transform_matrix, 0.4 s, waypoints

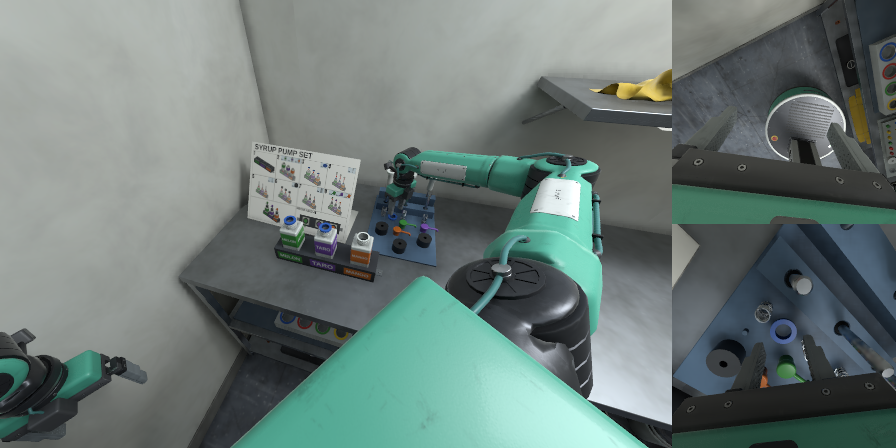R 484 -660 62, 1 0 -100, -5 -100 0, 46. L 437 232 119, 0 0 -100, 0 -100 0, 110. Base. Head -40 44. Camera 118 -54 632, 55 -46 -70, -64 -77 0
right matrix: 0.999 -0.046 0.006 0.484 -0.046 -0.999 -0.001 -0.660 0.006 0.000 -1.000 0.062; gripper: 0.046
left matrix: 1.000 0.000 -0.001 0.437 0.000 -1.000 0.003 0.232 -0.001 -0.003 -1.000 0.119; gripper: 0.110
base: 0.000 0.000 0.000
head: -0.690 0.771

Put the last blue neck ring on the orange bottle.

right matrix: 0.999 -0.046 0.000 0.485 -0.046 -0.999 0.005 -0.659 0.000 -0.005 -1.000 0.022
left matrix: 1.000 0.001 -0.002 0.436 0.001 -1.000 0.003 0.231 -0.002 -0.003 -1.000 0.119
